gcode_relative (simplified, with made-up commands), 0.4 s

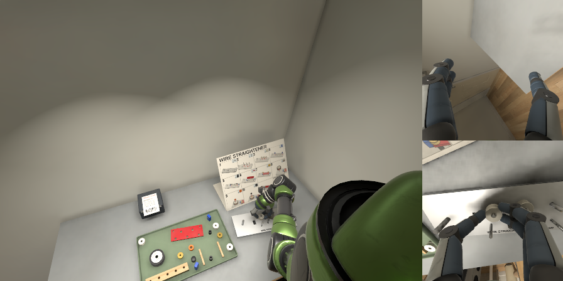R 435 -532 845, 0 0 -100, -35 -94 0, 21, tips 0 -20 145, 12 18 146, -12 19 147. L 401 276 1037, 73 13 -67, -66 -12 -74, 126, tips 0 75 145, 12 -74 147, -12 -74 147. Base. Camera 106 -45 1771, 67 -39 -63, -51 -86 0

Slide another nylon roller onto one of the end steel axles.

T1 G91 G1 X-0.4 Y0.1 Z-3.3 A0.0 B0.0 C0.0 S6.3
T1 M100 (middle) 0.0 -1.2 -0.9
